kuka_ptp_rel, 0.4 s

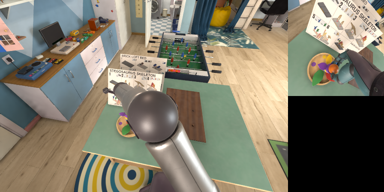R joints -68 41 -19 86 -5 42 54, 394 434 185, -27 -2 -96, 96 9 -27, 27, tips 13 23 124, 23 65 125, 5 66 125, -10 43 56, -22 41 51. Torso joints 683. Base. Camera 4 172 811, 63 24 -73, 36 -93 0

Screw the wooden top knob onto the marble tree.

PTP_REL {A1 -5.01, A2 8.22, A3 -9.88, A4 -10.76, A5 9.61, A6 22.48, A7 39.45}
GRIP(12.1)
